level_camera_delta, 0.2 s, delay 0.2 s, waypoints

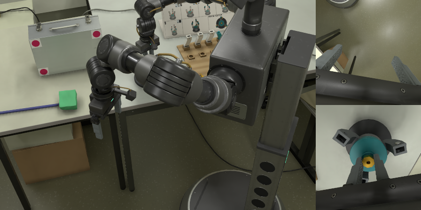R -88 1367 1658, 1 100 -1, -79 0 -62, 24. L -186 1011 921, 0 100 0, -42 0 -91, 110. Base. Camera 1494, -2 71 70, 100 3 0

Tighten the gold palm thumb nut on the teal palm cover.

R500500500500492500512 L500500500 B500500500
